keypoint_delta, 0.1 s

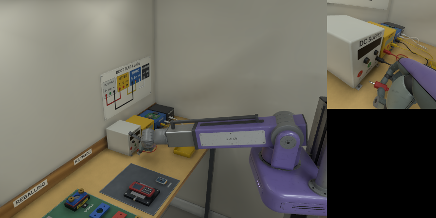R -124 810 1217, -41 90 14, 34 1 94, 0, tips 18 37 104, 19 57 103, 7 32 70, -8 29 64, -17 31 56. Base. Camera 845, 0 41 91, 100 0 0

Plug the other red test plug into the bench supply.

R490503498503501512513501517t501512491i502487492m500500501r500500499l500500501 B500500500
